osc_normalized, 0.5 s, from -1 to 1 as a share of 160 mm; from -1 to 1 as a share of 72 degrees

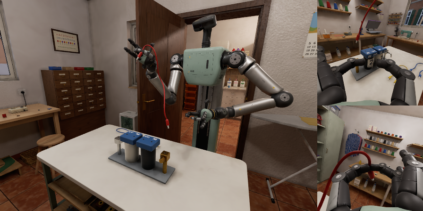R 663 -54 608, 83 50 26, 40 -85 36, 0, tips 0 -9 129, 23 76 145, 0 5 131, -23 76 145. L 473 126 262, 90 -44 -1, -44 -90 -2, 22, tips 0 22 128, 23 -102 130, 0 -18 128, -23 -102 130. Base. Camera 1166 494 521, -73 -63 -25, -66 75 2

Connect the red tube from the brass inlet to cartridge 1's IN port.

[0.004, -0.003, -0.005, 0.000, 0.000, 0.000, 1.00, 0.000, 0.000, 0.000, 0.000, 0.000, 0.000, 0.000, 0.000, 0.000, 0.000, 0.000, 0.000, 0.686, -0.008, 0.154, 0.053, -0.005, 0.001, 0.62, 0.000, 0.053, 0.030, 0.000, -0.024, -0.020, 0.000, -0.096, 0.052, 0.000, -0.024, -0.020, 0.000, 0.000, 0.000]
